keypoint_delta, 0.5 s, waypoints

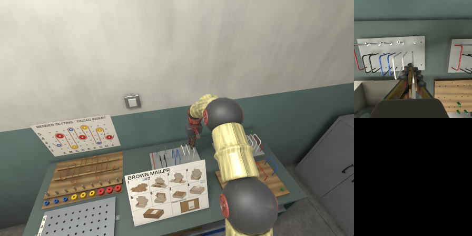R 100 857 692, 0 100 0, 97 0 25, 3. Base. Camera 1897, 0 67 74, 100 0 0

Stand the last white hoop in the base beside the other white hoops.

R499509499505501502496501499 B500500500
